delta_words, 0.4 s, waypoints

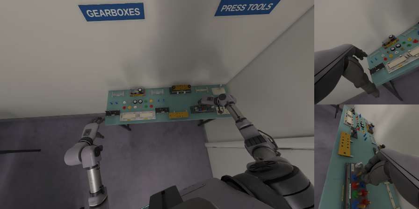R 375 852 320, -4 100 2, -90 -4 44, 3, tips 15 37 125, 21 54 125, 5 56 127, -12 43 56, -28 40 51. L -354 701 107, 1 97 23, 10 23 -97, 96, tips 15 12 123, 26 -105 124, 5 -106 125, -16 -106 122, -40 -102 103. Base. Camera 933, 0 93 36, 100 0 0

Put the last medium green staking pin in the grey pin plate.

R right 2 down 10 near 1 tipaway 3 tipright 1 close 2t500513496i500496499m500490495r500499501l500500500 L right 0 B500500500
